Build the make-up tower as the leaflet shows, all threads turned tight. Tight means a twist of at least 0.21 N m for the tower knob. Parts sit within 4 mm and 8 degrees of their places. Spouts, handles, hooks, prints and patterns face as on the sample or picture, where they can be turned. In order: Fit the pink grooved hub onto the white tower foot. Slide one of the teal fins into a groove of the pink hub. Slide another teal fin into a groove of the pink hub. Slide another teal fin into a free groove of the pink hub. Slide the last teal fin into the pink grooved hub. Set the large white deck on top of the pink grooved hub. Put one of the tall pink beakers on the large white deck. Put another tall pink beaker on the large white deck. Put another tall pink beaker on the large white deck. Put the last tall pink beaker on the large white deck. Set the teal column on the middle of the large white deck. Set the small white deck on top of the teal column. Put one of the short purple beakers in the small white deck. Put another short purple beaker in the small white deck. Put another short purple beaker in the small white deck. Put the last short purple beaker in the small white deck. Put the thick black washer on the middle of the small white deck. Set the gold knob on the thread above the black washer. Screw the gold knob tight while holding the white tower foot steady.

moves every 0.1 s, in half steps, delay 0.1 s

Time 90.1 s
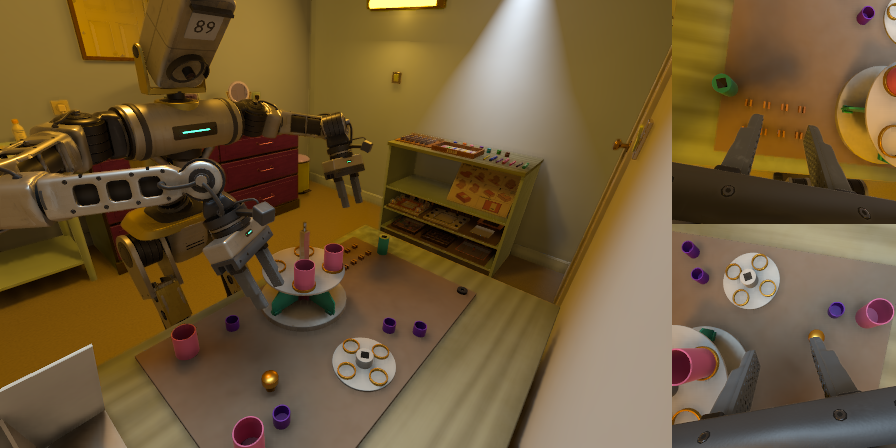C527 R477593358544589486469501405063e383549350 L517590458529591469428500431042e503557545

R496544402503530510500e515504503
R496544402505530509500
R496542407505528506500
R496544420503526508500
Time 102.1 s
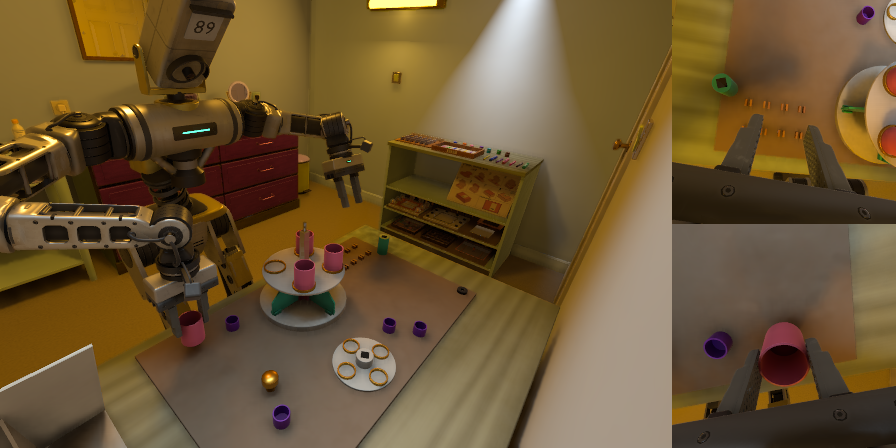C527 R437618370500600500434500425043e368554349 L517590458529591469428500431042e503557545

R558442562
R560444565
R561444566
R561444569
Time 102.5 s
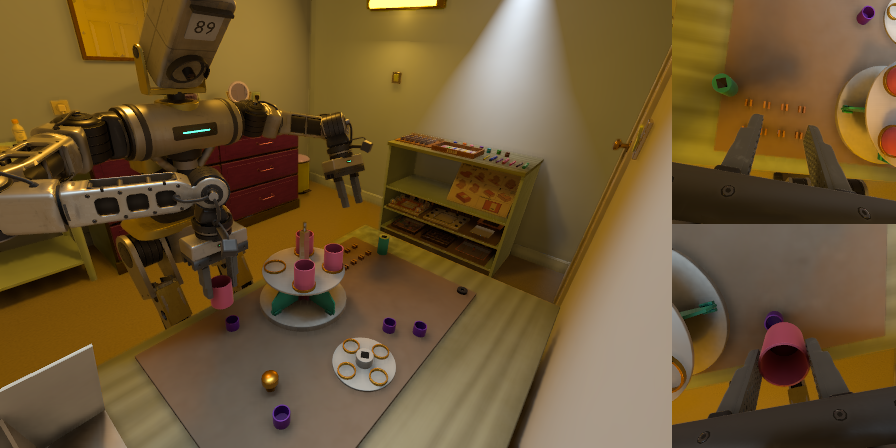C527 R450606384499600500434499425043e383551350 L517590458529591469428500431042e503557545

R561446569e588470528
R562452568
R562460568
R556484560
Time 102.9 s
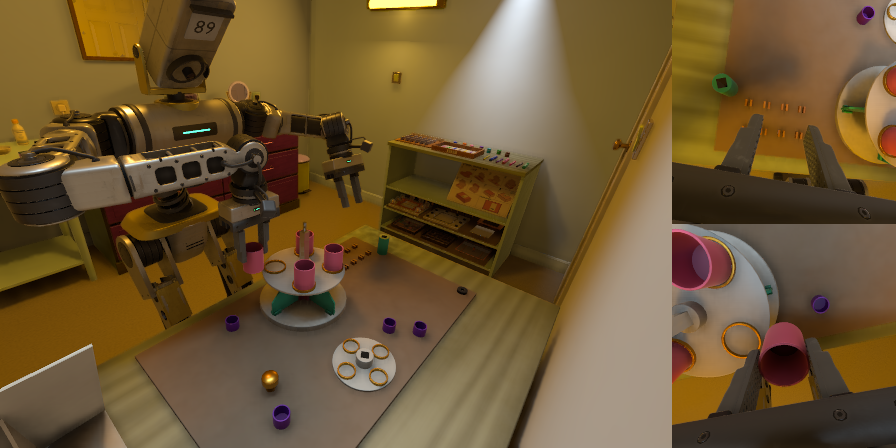C527 R463595399499600500434499425043e402546356 L517590458529591469428500431042e503557545

R544510547
R524524527
R509526511
R501516502
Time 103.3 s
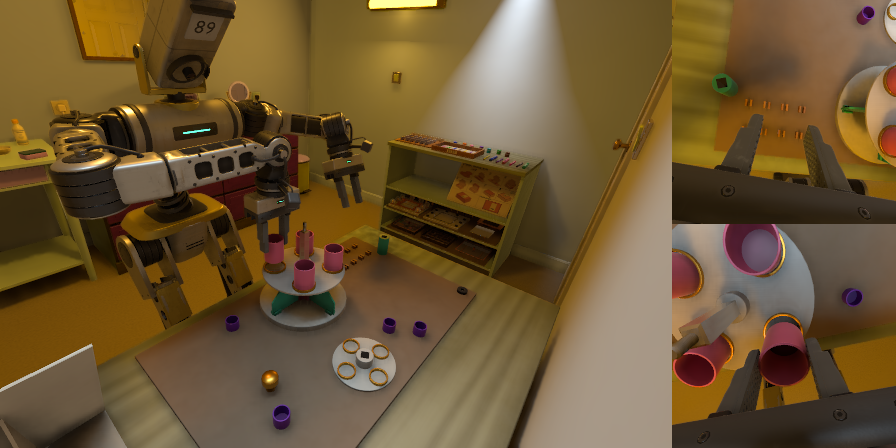C527 R471596407499600500434499425043e414546363 L517590458529591469428500431042e503557545

hold
hold
R500508500
R502516499
R502516499
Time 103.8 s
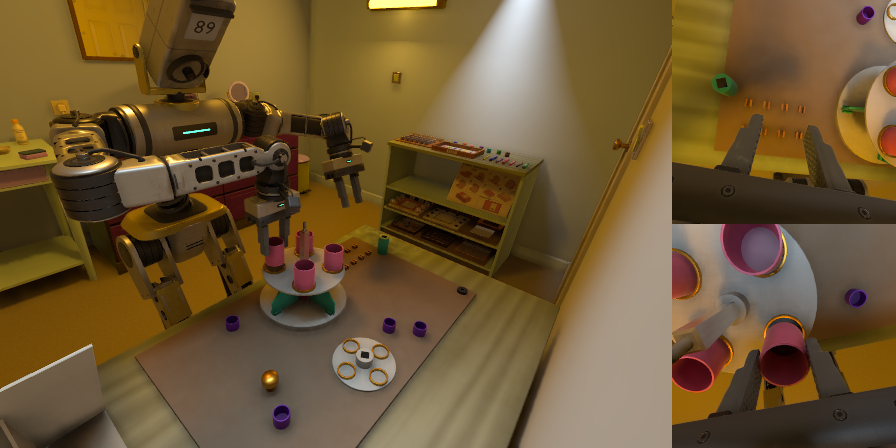C527 R471598407500600500434500425043e414547363 L517590458529591469428500431042e503557545

R500512500
R500510500
R500508500
R500506500
